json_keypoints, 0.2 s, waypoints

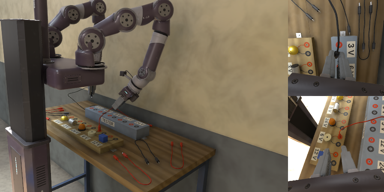R 211 -181 1011, -25 60 -76, 92 38 0, 27. L 314 191 989, -2 18 -98, 97 -22 -6, 12. Base. Camera -514 -1049 1348, 70 67 -25, 70 -71 5
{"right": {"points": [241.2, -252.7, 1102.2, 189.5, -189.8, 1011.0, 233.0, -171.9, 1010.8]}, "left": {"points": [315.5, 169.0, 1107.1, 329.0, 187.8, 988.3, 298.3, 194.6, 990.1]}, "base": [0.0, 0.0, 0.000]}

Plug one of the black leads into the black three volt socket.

{"right": {"points": [237.1, -260.7, 1126.8, 191.5, -213.7, 1023.5, 234.9, -195.5, 1023.3]}, "left": {"points": [307.5, 77.4, 1090.1, 322.6, 131.6, 983.6, 302.9, 135.1, 984.5]}, "base": [0.1, -0.2, -0.001]}
